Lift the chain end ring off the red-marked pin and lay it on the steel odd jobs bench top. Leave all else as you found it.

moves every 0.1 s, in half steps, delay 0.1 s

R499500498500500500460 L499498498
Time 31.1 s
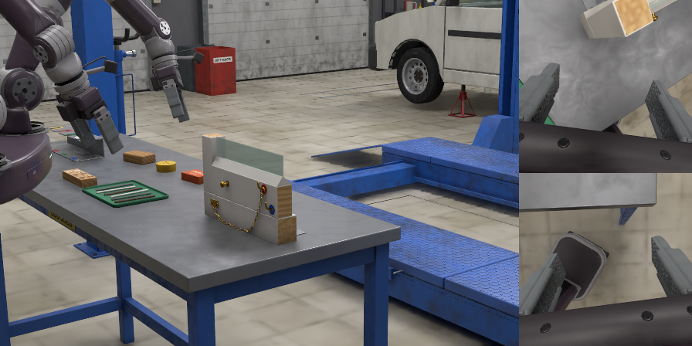C513 R421589684531592525568498426094e351490674 L450595799527592472495473404094e388498787

R521508513506502499460
R555524535514504496460
R578534549519506496468
R585538554520508495500
R585536554521508492500
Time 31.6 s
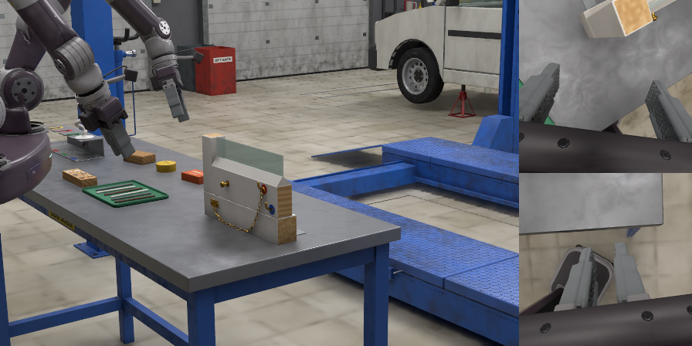C513 R433595692533588533565504424022e365491673 L450595799527592472495473404094e388498787

R583534554523508491500e591536509
R580532553523508491500e585542510 Le502500499
R584532553523508491500e579552512 Le502500499
R584532553521508492500
R584532553521508492500
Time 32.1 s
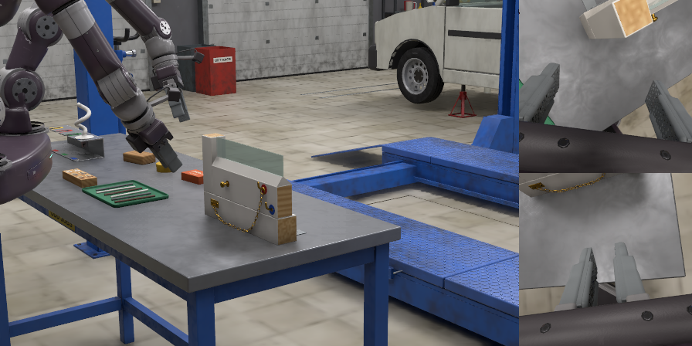C513 R456606706540579547560516422022e390502675 L450595799527592473495473404094e388498787

R583532551523508491500
R583532554523508491500
R584532553521510492500
R583532551521510492500
R574530547521508492500
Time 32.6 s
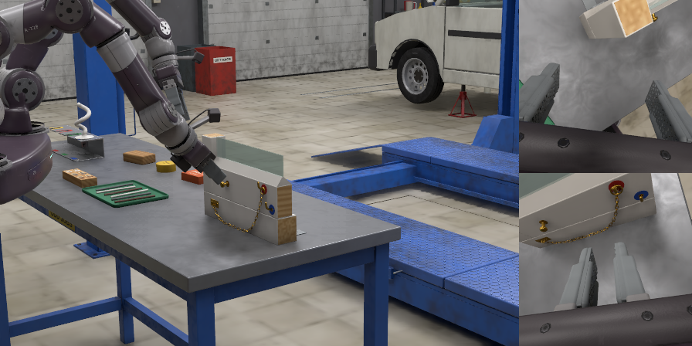C513 R479615721547567557555528421022e409519681 L450595799527592472495473404094e388498787

R563524540518506494500
R542514524511504496500
R517504509
R501498502502502496500
R497496499
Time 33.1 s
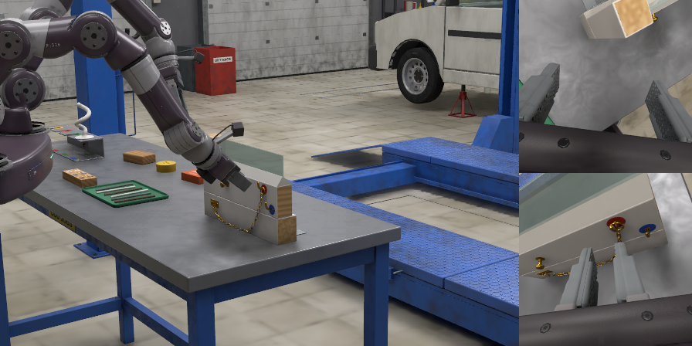C513 R491621728551560562554534423022e419531684 L450595799527592472495473404094e388498787

L497498499
hold
hold
R498498497
hold
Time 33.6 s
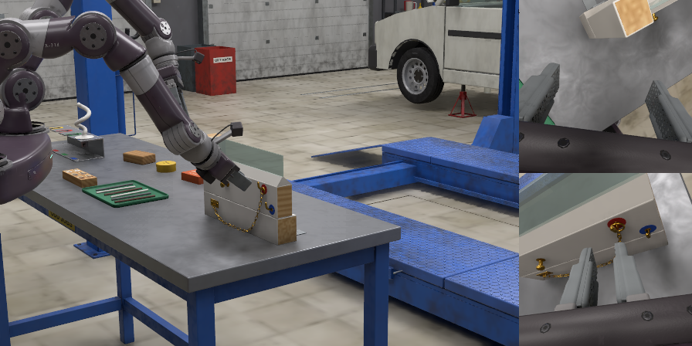C513 R491620729552559562553534423022e419531684 L450595799527592472495473404094e388498787

R496496498
hold
hold
R499504498
R505532504498498504500
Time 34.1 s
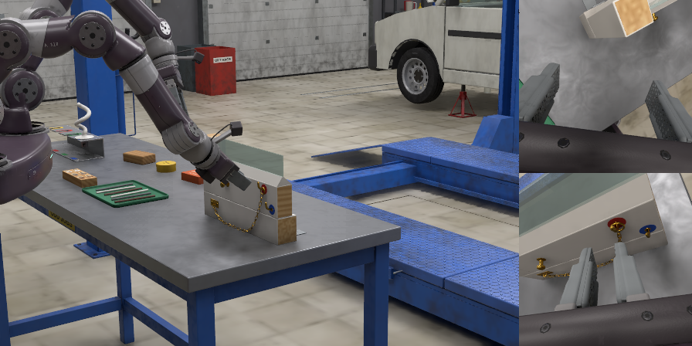C513 R490620728552559562553534423022e418531684 L450595799527592472495473404094e388498787

R512560512497496506500
R519558517497498506500
R524542516496498505500
R521524516
R516512511498500501500
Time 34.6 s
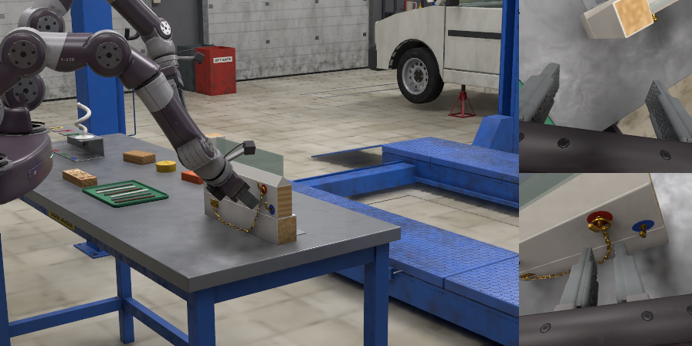C513 R495633732547564561554534423022e425541687 L450595799527592472495473404094e388498787

R512502509
R510500506
hold
R500500500
hold
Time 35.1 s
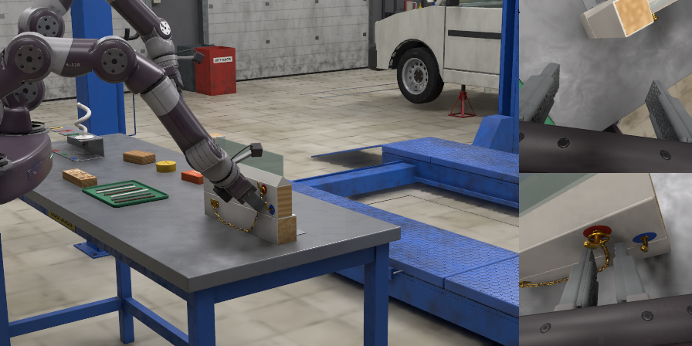C513 R498634734547564561553534423022e427544688 L450595799527592472495473404094e388498787

hold
hold
hold
R499498498500500500478
hold
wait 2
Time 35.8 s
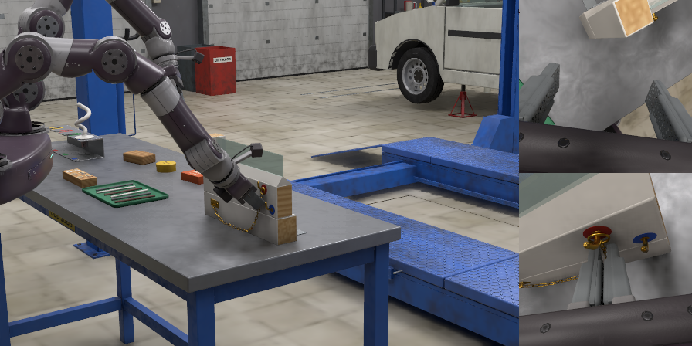C513 R498634734547564561553534423005e427544689 L450595799527592472495473404094e388498787

R492492495
R487486489
R484478484
R483474482
R483470482
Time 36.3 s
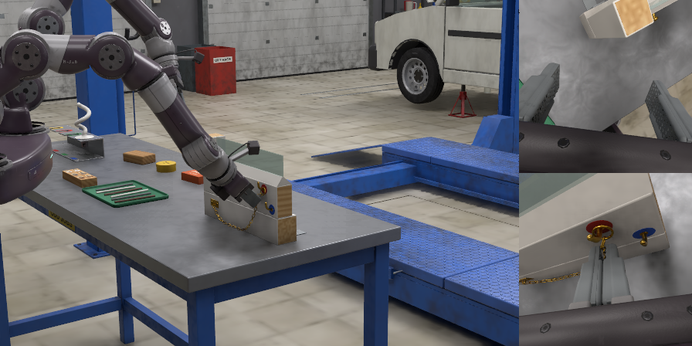C513 R496632732547564561553534423005e426541688 L450595799527592472495472404094e388498787

R485466486
R489462490
R495462496
R497460499
R493462500
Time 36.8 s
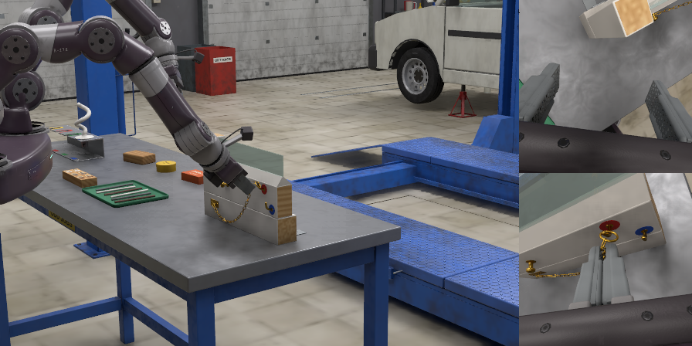C513 R494623729547564561553534422005e422533685 L450595799527592472495473404094e388498787

R493470500
hold
hold
hold
hold
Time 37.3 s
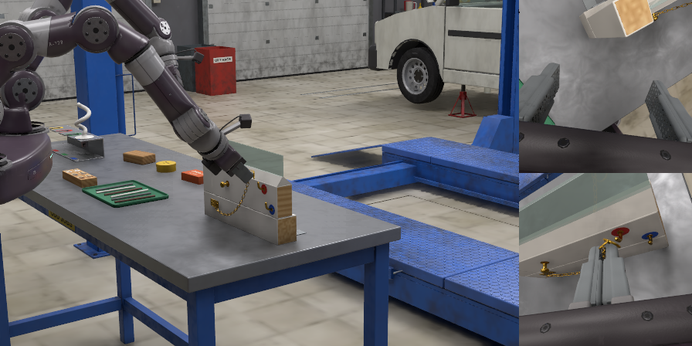C513 R493617730547564561553534423005e420529685 L450595799527592472495473404094e388498787

hold
hold
hold
hold
hold
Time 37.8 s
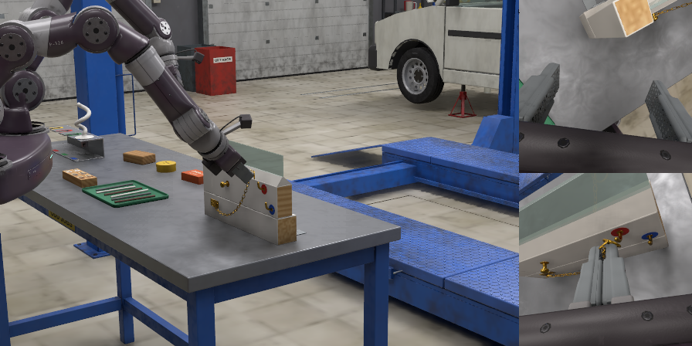C513 R493618730547564561553534423005e420529685 L450595799527592472495473404094e388498787

hold
hold
hold
hold
hold
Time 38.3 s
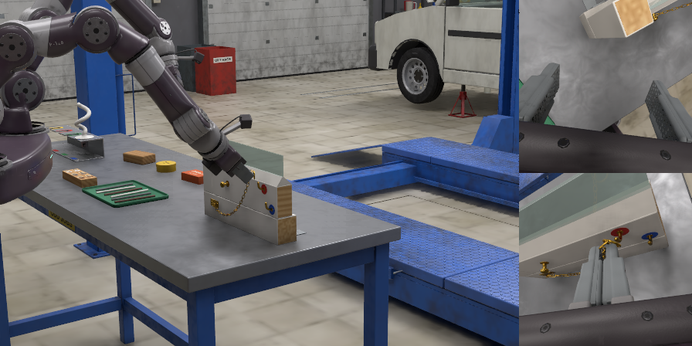C513 R493618730547564561553534423005e420529685 L450595799527592472495473404094e388498787

R469518474494498501500
R440542454488496503500
R440568454482496501500
R454588462476496503500
R464600470470496501500
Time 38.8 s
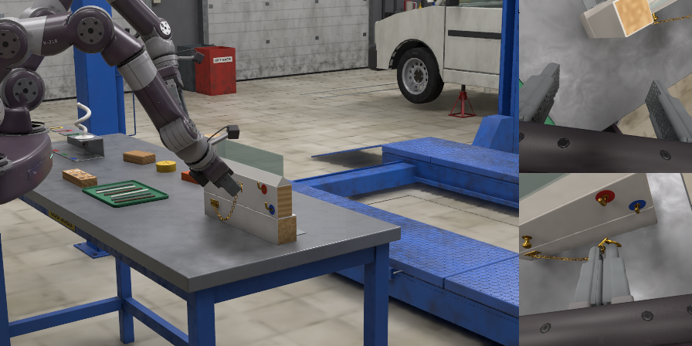C513 R484626723545569556555528421005e418530683 L450595799527592472495472404094e388498787

R468598473466498497500
R474582480469498495500
R480566486474500495500
R490546492481500495500
R495530496488500495500
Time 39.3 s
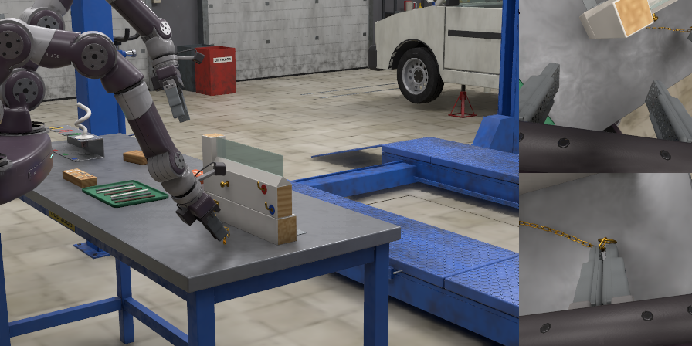C513 R477650717545581537557506418005e417543687 L450595799527592472495473404094e388498787

R499514498
hold
hold
hold
hold
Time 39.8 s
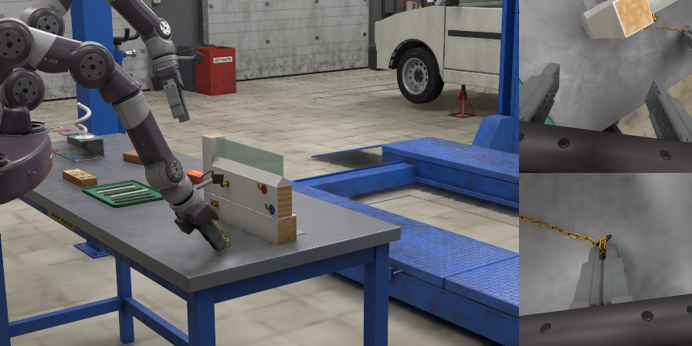C513 R477654717547582533557500418005e416547688 L450595799527592472495473404094e388498787

hold
hold
hold
R497500499500500500540
R497500499500500500540
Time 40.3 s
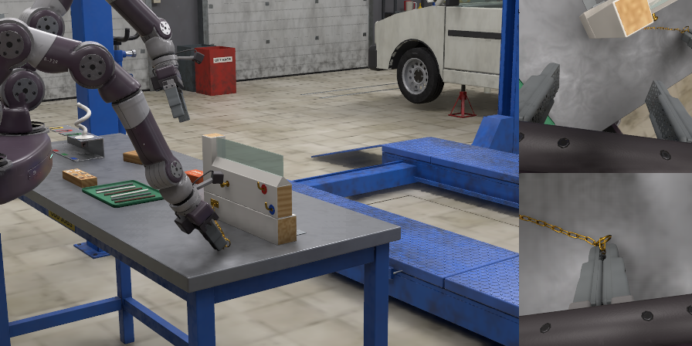C513 R477654717547582533557500418005e416547688 L450595799527592472495473404094e388498787

R499498498500500500536
hold
R491482493503500498500
R482454485512500497500
R478432478520502498500
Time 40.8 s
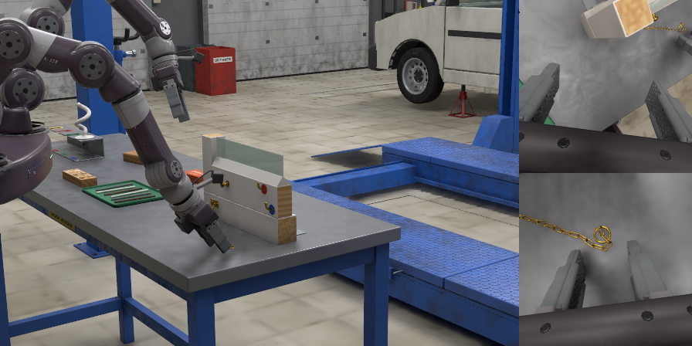C513 R477653716547581534557501418046e415546688 L450595799527592472495472404094e388498787

R480426477522502498500
R484426477523500500500
R486428476524500505500
R489442481519500505500
R495472491
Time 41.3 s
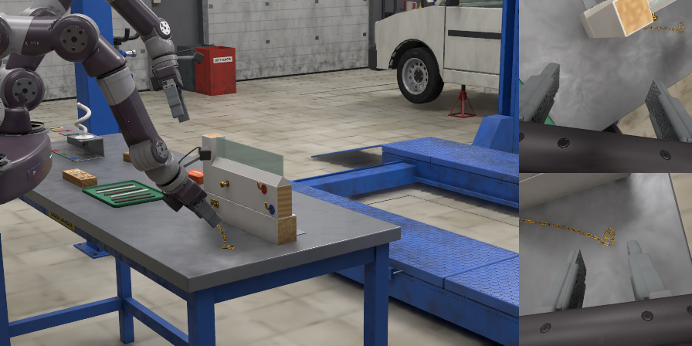C513 R472634711548573548556517419046e411531679 L450595799527592472495472404094e388498787

hold
hold
R497498499
hold
hold
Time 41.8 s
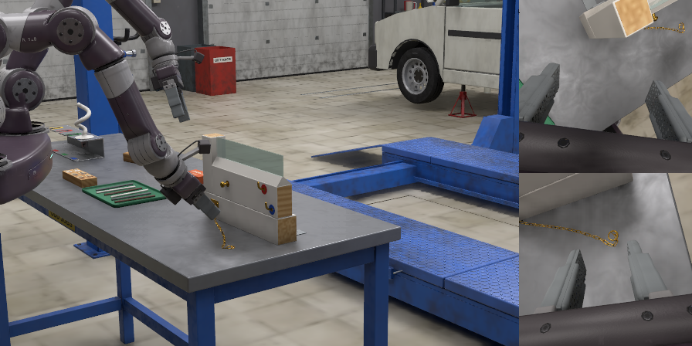C513 R471631710547572551556520420046e411529677 L450595799527592472495473404094e388498787

hold
hold
hold
hold
hold
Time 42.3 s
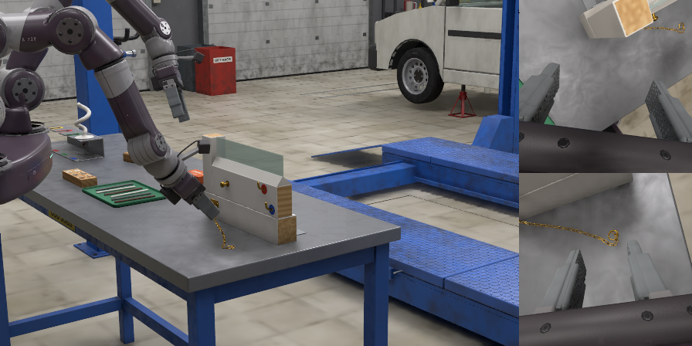C513 R471631710547572551556520420046e411529677 L450595799527592472495473404094e388498787

hold
hold
hold
hold
hold
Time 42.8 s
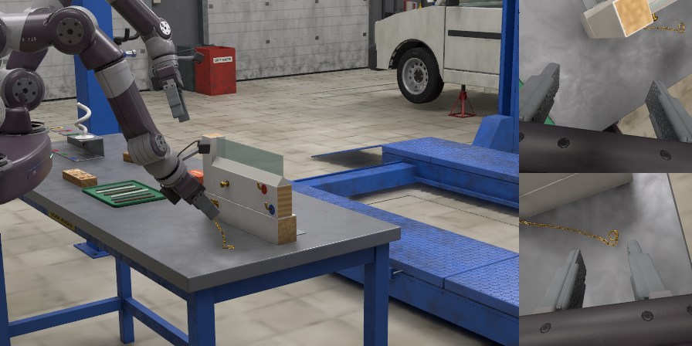C513 R471631710547572551556520420046e411529677 L450595799527592472495473404094e388498787

done
